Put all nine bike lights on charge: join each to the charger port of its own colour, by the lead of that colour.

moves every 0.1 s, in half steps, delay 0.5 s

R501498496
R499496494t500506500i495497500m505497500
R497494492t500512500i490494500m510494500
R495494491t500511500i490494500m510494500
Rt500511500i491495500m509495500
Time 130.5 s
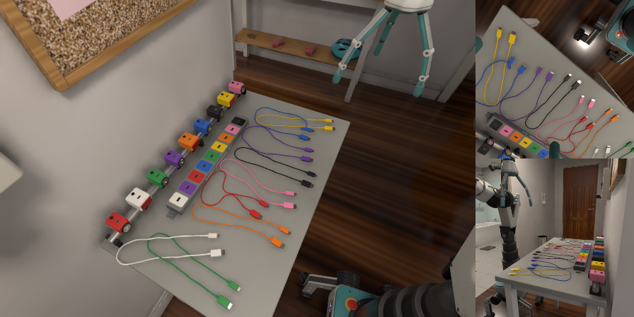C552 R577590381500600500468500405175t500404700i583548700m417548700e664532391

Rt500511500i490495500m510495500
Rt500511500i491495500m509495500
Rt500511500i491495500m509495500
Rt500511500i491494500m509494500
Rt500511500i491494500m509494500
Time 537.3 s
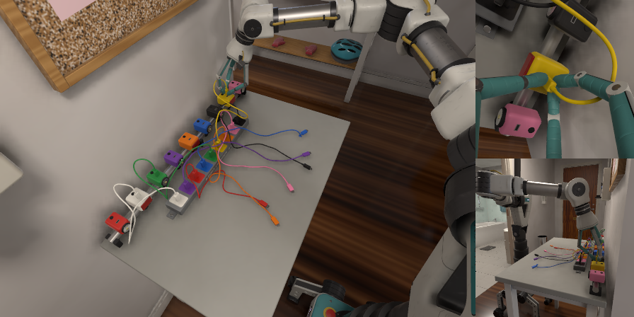C552 R483646444464593503419467548002t500485697i504501700m498500700e595570407

Rt500528489i460478475m540478474
Ri459478474m541478473
hold
hold
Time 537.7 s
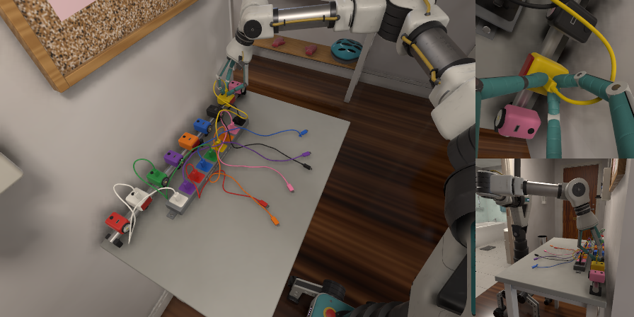C552 R482646444464593504419467548001t500485697i504501700m498500700e595570407

Rt500531487i455476470m545475469
R502504498t500532486i454475469m546475468
R504508497t500533485i453475467m547474466
R504512497t500534485i452474467m548473465
R506514497t500534485i451473466m548473464
R508516497t500534484i450472464m549472462
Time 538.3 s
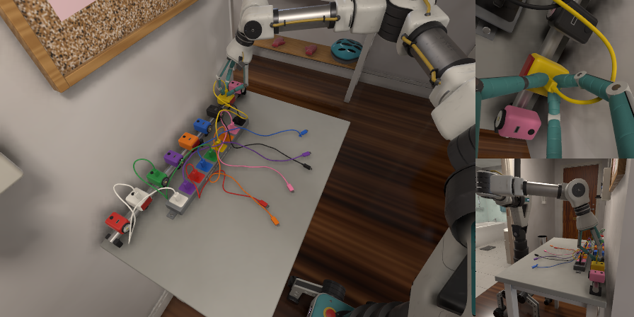C552 R482647443464593504419467548001t500486697i504501700m498500700e595570407

R508518499t500535484i449472463m550471461e500502500
R508518499t500535484i449471462m551470460
Rt500535484i448470461m552469459
hold
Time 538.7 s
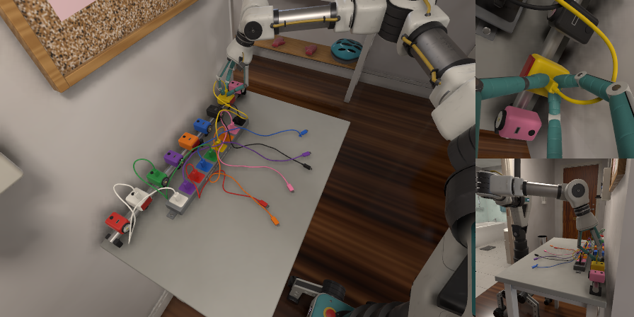C552 R483647443464593504419467548000t500487696i504502700m499500700e595570407

hold
R506510497
R507504493
R503500490i448470460
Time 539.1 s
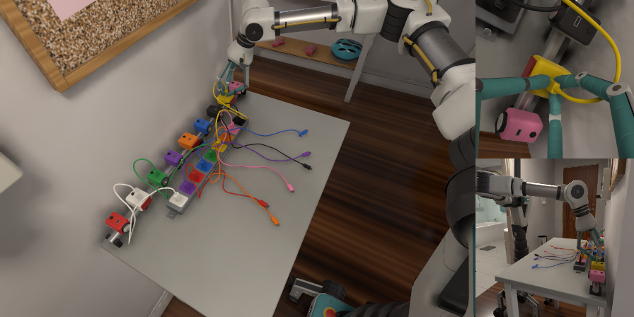C552 R483648443463593504419466548000t500489695i504502700m499502700e595570407

R500496488
R498496488
hold
R501496492496500503500
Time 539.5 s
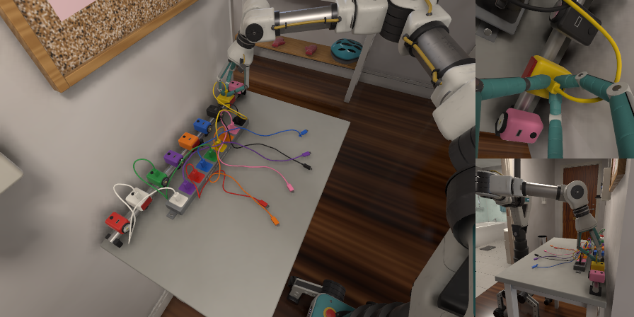C552 R483648443464593504419466548000t500489695i504502700m499502700e595570407

R503496495493500505500m553469458
R506498499487500506500
R508498501485500508500
R508502503485500506500
